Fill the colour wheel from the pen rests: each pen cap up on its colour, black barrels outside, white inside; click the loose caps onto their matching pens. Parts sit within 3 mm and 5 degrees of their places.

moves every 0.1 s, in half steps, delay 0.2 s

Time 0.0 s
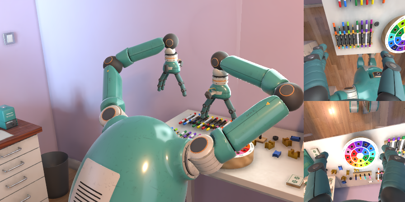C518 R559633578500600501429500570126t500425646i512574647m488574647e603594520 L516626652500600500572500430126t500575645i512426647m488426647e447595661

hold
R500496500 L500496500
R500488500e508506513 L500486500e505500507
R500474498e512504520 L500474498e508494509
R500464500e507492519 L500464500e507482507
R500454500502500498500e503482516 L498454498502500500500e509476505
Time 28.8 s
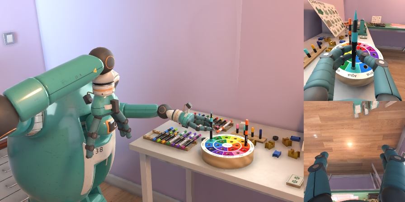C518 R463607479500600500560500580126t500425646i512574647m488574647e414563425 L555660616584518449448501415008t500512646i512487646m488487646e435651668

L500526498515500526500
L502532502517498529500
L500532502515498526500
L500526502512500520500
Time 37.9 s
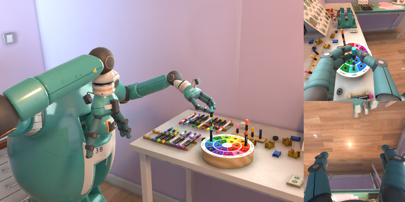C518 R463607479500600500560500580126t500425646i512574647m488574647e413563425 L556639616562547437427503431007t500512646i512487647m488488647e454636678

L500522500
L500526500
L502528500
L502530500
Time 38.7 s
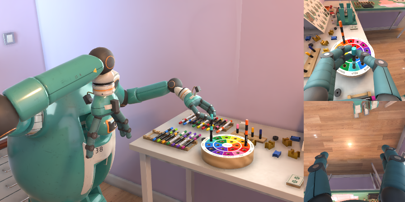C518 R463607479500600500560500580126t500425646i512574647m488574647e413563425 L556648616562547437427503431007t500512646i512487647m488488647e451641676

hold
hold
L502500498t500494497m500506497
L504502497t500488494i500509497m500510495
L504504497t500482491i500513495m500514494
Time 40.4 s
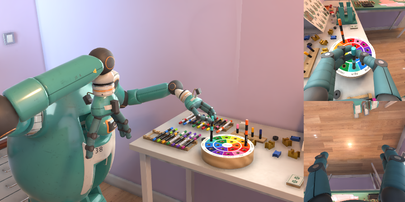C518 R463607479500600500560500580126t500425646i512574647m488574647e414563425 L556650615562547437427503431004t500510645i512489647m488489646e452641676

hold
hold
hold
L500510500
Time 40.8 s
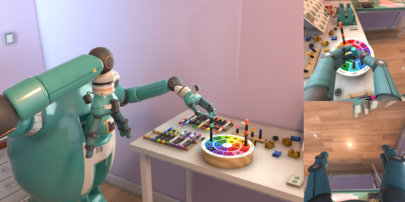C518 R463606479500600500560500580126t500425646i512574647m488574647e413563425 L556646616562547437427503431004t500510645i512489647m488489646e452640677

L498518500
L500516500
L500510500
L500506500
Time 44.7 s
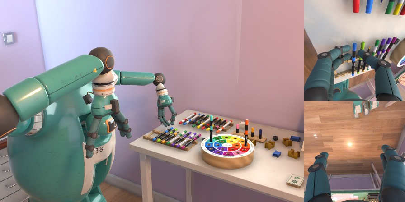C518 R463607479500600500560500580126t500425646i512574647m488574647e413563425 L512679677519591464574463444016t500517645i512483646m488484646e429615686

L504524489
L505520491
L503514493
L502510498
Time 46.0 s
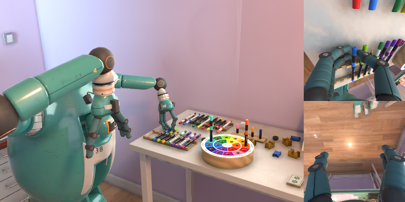C518 R463607479500600500560500580126t500425646i512574647m488574647e413563425 L513684675519591464574463444010t500513646i512486646m488487646e430618686

Lt500496498i500501499m500503499
Lt500492497i500503499m500505499
Li500504498
L500492500
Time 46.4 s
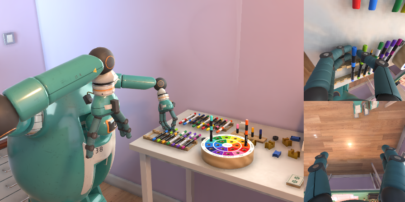C518 R463607479500600500560500580126t500425646i512574647m488574647e413563425 L513684675519591464574463444008t500512645i512487646m488487646e430618686

L500476500t500495498i500505498m500505498
L502460498500502498500
L503450493500506498500
L513448479495520493500
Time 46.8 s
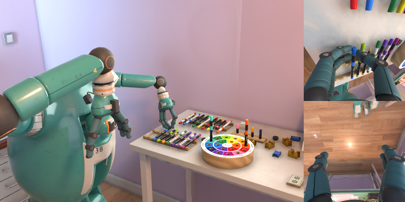C518 R463607479500600500560500580126t500425646i512574647m488574647e413563425 L514680675519591464573462443008t500512645i512487646m488487646e429615686

L529448458489542484500
L542450438483558475500
L550448426482568467500
L553446420479572459500
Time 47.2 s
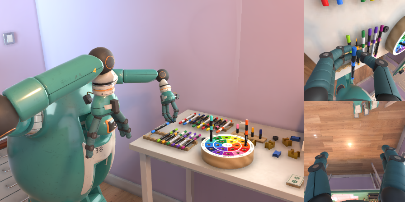C518 R463607479500600500560500580126t500425646i512574647m488574647e413563425 L519668666517586452550450429008t500512645i512487646m488487646e435615687

L552446418478572455500
L551446420477568451500
L551446420476564447500
L549446420474560444500
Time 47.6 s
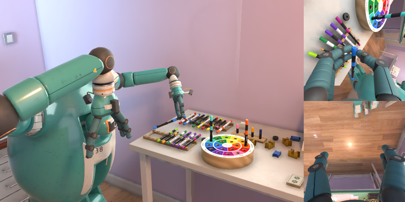C518 R463607479500600500560500580126t500425646i512574647m488574647e413563425 L530656648512572431491432427008t500512645i512487646m488487646e449623685

L547446421473556440500
L545446423472550436500
L546448425470546434500
L544452425469544430500
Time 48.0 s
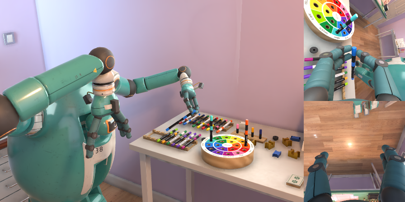C518 R463607479500600499560500580126t500425646i512574647m488574647e413563425 L540644630507552415435437457008t500512645i512487646m488487646e464632679

L542462426469540428500
L539476432470532434500
L533488445473524442500
L523496459480514455500
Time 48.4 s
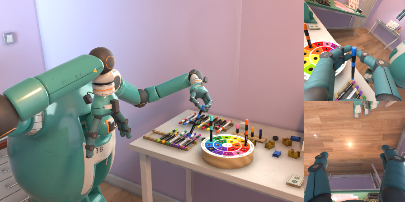C518 R463607479500600499560500580126t500425646i512574647m488574647e413563425 L548636616501531405405469489008t500512645i512487646m488487646e476640670

L515500471486508468500
L509502484491506481500
hold
L500500498500500498500
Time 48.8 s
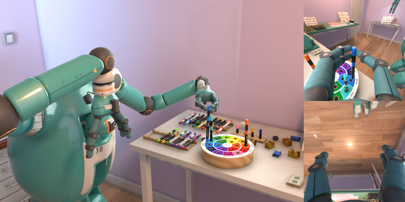C518 R463607479500600500560500580126t500425646i512574647m488574647e413563425 L553634607497517402400499503008t500512645i512487646m488487646e484647659

hold
L500500500
hold
L498502500504500499500
L498504500506500499500
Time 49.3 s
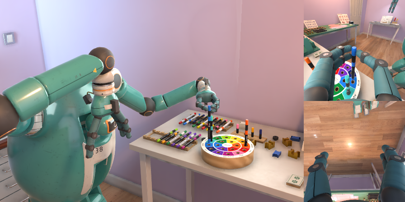C518 R463607479500600500560500580126t500425646i512574647m488574647e413563425 L553634607497517402400500503008t500512645i512487646m488487646e484647659

L498508500506500499500
L498510500
L500514500
L500516500
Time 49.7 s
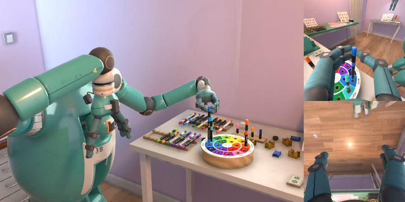C518 R463607479500600500560500580126t500425646i512574647m488574647e413563425 L553635607498520402400501503008t500512645i512487646m488487646e484647659

L500518500
L500518500
L500520500510500500500
L500524498524500500500
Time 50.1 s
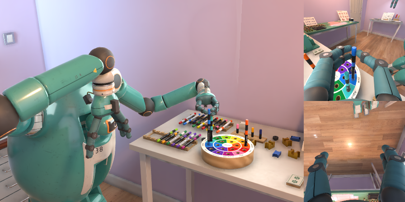C518 R463607479500600500560500580126t500425646i512574647m488574647e413563425 L553639607498521402400501503008t500512645i512487646m488487646e483648659

L500528498530500499500
L500530498528500499500
L500528500522500500500
L500524500516500499500
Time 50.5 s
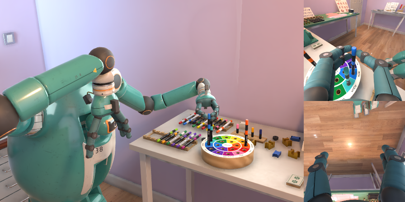C518 R463607479500600500560500580126t500425646i512574647m488574647e413563425 L553645607497537407400501503007t500512645i512487646m488487646e483645662

L500514500
hold
hold
L500500500t500497499i500503499m500503499
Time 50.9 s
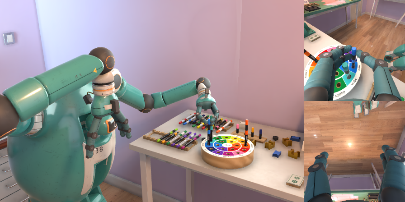C518 R463607479500600500560500580126t500425646i512574647m488574647e413563425 L553649607498545411400501503007t500512645i512487646m488488646e483644662

L500498500t500499500i500501500m500501500
L500494500t500501500i500499500m500499500
L500490500t500503500i500497500m500497500
L500478500m500497500
L500466500500498502500
L500456502t500502500i500500501
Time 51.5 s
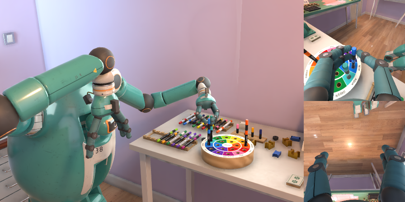C518 R463607479500600500560500580126t500425646i512574647m488574647e413563425 L553648607498545411400501503010t500513646i512486646m488487646e483644663

L497450507503496506500t500502500
L489460516507490515500t500502500i500500501
L483476531509482527500m500499500
L473490552514468544500i500499500
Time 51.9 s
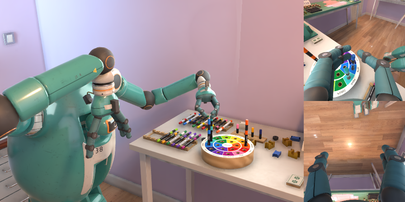C518 R463607479500600500560500580126t500425646i512574647m488574647e413563425 L552638608498547412400497500015t500516646i512484647m488485646e484638666

L462500570520456557500
L457522577521450563500
L457542577521446561500
L459554576519442560500
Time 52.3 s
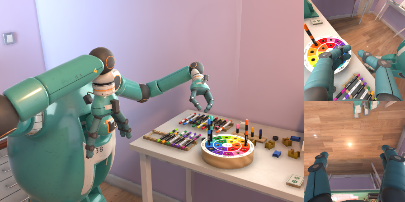C518 R463607479500600500560500580126t500425646i512574647m488574647e413563425 L546637621503558418410465472016t500517646i512484647m488484646e473631676

L459554576518438558500
L459556576518436554500
L456556575517434550500
L456556575515432548500
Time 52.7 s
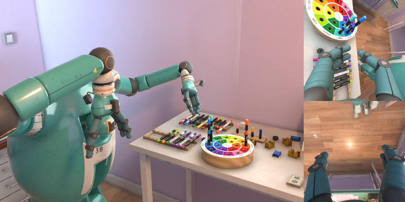C518 R463607479500600500560500580126t500425646i512574647m488574647e413563425 L537649638509571431454441434016t500517646i512483647m488484646e458626683

L459554576514430546500
L459554576514428542500
L459554576513426538500
L458554574510424535500
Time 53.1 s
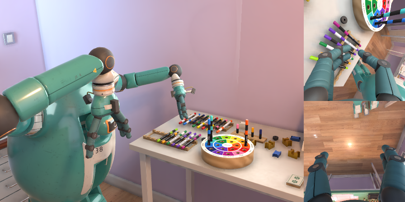C518 R463607479500600500560500580126t500425646i512574647m488574647e413563425 L529660653513581443507442419017t500517646i512483647m488484646e447623685

L462552570510426531500
L472544550508448521500
L484536527504472511500
L494530511503486506500
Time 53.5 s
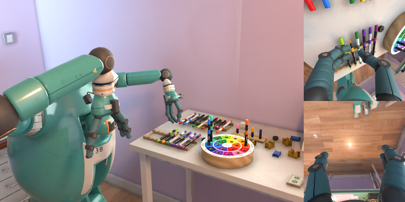C518 R463607479500600500560500580126t500425646i512574647m488574647e413563425 L519673671518590461567459438017t500517646i512483647m488484646e434620686

L497524505
L500514500500498500500
L500504500
hold
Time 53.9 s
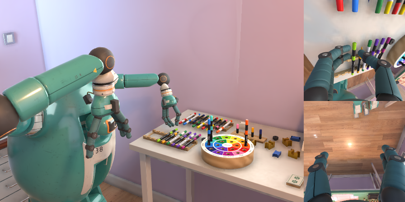C518 R463607479500600500560500580126t500425646i512574647m488574647e413563425 L518679673518591464574463444017t500517646i512483647m488484646e433621685

hold
L503510495500502500500
L506520491500504500500
L506522491
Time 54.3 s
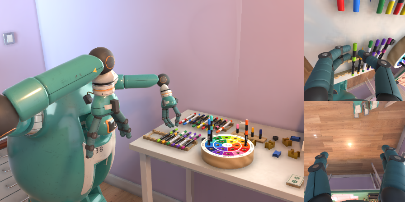C518 R463607479500600500560500580126t500425646i512574647m488574647e413563425 L518680673519591464574462444017t500517646i512483647m488484646e433622685

L505520493
L503516493
L501510496
L502504498
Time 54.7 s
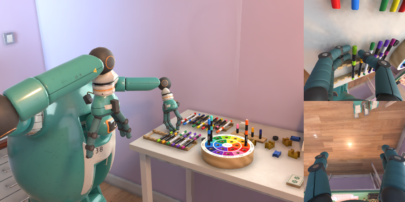C518 R463607479500600500560500580126t500425646i512574647m488574647e413563425 L519684671518591463573462443017t500517646i512483647m488484646e434624684

hold
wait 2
Lt500495500i500506500m500504501
hold
Lt500495500i500506500m500505500
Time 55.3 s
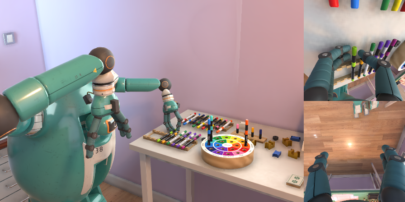C518 R463607479500600500560500580126t500425646i512574647m488574647e413563425 L519684671518591463573462443016t500517646i512484647m488484646e435624684

Lt500499500i500502500m500506500
Lt500498499i500503499m500502499
Lt500495498i500505498m500504498
Lt500492496i500507497m500505497
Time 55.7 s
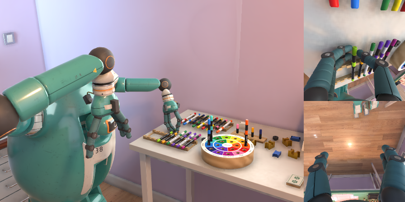C518 R463607479500600500560500580126t500425646i512574647m488574647e413563425 L519684671518591463573462443009t500514646i512488648m488488648e435624684

Lt500492497
L500492500
L500478500
L502462500
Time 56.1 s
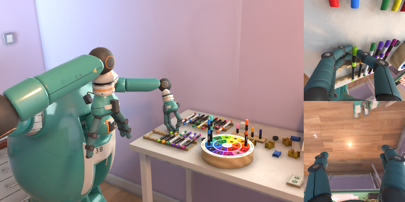C518 R463607479500600500560500580126t500425646i512574647m488574647e413563425 L519684671518591463573462443007t500513645i512489647m488488647e435624684

L503450495499504496500
L518444485498514486500
L537442469495528472500
L555442454493542459500
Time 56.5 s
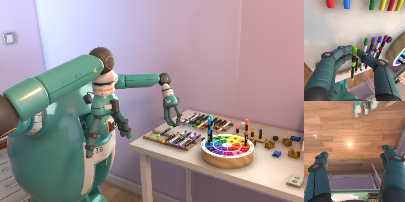C518 R463607479500600500560500580126t500425646i512574647m488574647e413563425 L521674669521590462568459440007t500513645i512489647m488488647e434621685

L567440443493548446500
L573436440495550440500
L572436438499548435500
L572438438500544433500
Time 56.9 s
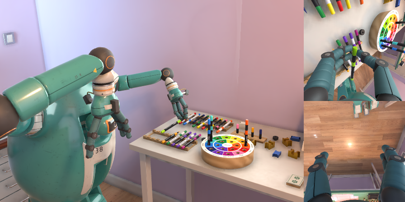C518 R463607479500600500560500580126t500425646i512574647m488574647e413563425 L535660657536577448525438425007t500513645i512489647m488488647e440627683

L572438438504540432500
L574436438508536430500
L574436438509532427500
L574444438511528427500
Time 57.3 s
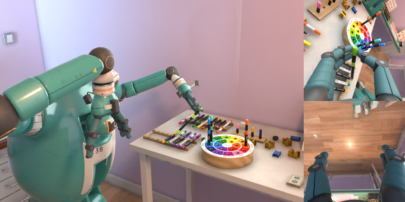C518 R463607479500600500560500580126t500425646i512574647m488574647e413563425 L551646644553556436470442424007t500513645i512489647m488488647e450637678

L574454438515522426500
L567468443514516430500
L556484451514512441500
L544496462512508453500
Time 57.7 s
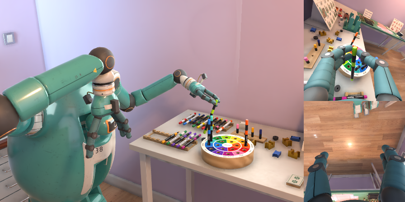C518 R463607479500600500560500580126t500425646i512574647m488574647e413563425 L567635630564531430434476429007t500513645i512489647m488488647e462648669

L530500474509504468500
L518500485505502481500
hold
L502500498500500498500
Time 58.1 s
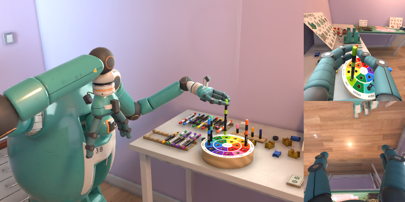C518 R463607479500600500560500580126t500425646i512574647m488574647e413563425 L574634624567519428427498431007t500513645i512489647m488488646e466653662

hold
hold
L498504502500500502500
L498508502499500504500
L498510500499500504500
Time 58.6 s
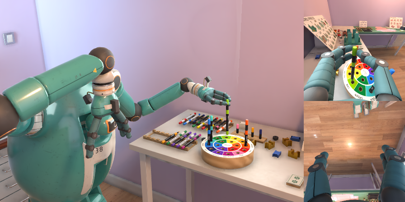C518 R463607479500600500560500580126t500425646i512574647m488574647e413563425 L575634623568517428427500431007t500513645i512489647m488488646e467654661

L498510500
L500514500
L500516500
L500516500
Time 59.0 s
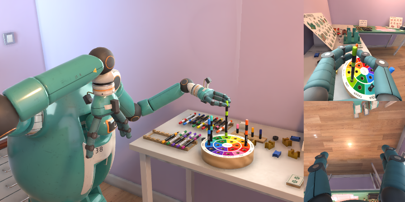C518 R463607479500600500560500580126t500425646i512574647m488574647e413563425 L574636624567519428427498431007t500513645i512489647m488488646e466655660

L500518500502500502500
L500522500510500510500
L502526500520500519500
L502528500524500522500
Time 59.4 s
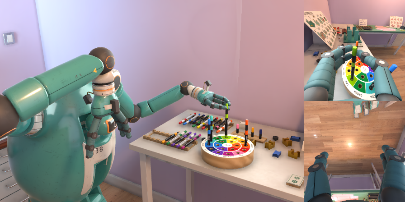C518 R463607479500600500560500580126t500425646i512574647m488574647e413563425 L574640624567519428427498431007t500513645i512489647m488488646e466656660

L500530500522500521500
L500528500517500515500
L500522500510500510500
L500512500505500505500
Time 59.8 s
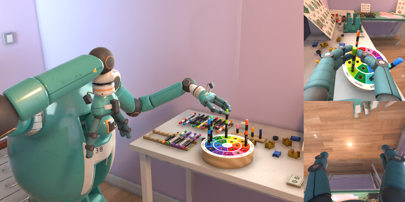C518 R463607479500600500560500580126t500425646i512574647m488574647e413563425 L574646624563539433427498431007t500513645i512489647m488488646e468649666

hold
Lm500503499
hold
Lt500494498i500504499m500502500
